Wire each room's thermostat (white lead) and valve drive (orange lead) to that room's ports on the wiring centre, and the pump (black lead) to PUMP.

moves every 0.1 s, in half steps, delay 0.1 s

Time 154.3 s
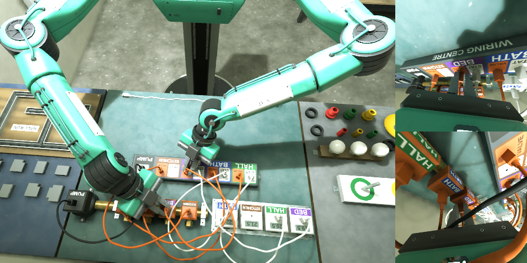C563 R477664272550582472548500587012e398597362 L492672301467581452583501444012e592588349

Le496494499
hold
hold
hold
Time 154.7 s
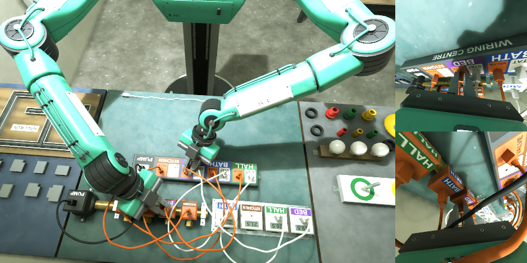C563 R477664272550582472548500588012e398597362 L492672301467581452583501444012e591587349

hold
R502496504500500500500
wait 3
R502496504500500500510 L503496503500500500510
hold
hold
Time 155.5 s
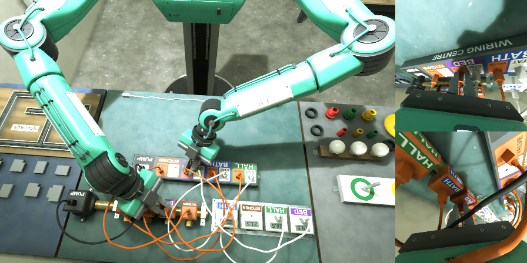C563 R477664272549582472548500588015e398596362 L492672301467581452583501444021e591587349

hold
hold
R493488505 L502490507
R485472511 L508478515
